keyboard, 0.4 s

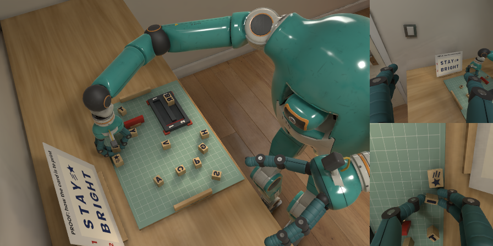R -264 870 594, 0 100 0, -89 0 -45, 23, tips 0 -20 146, 12 20 146, -12 19 147. L 105 522 245, -93 35 -10, -10 0 99, 126, tips 0 75 145, 12 -74 147, -12 -74 147. Base. Camera 904, -4 78 62, 100 5 0

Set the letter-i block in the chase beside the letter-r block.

R> d1 r12 w1 x22 thumb 0 11 -4 index 0 -7 -2 middle 0 -11 -4
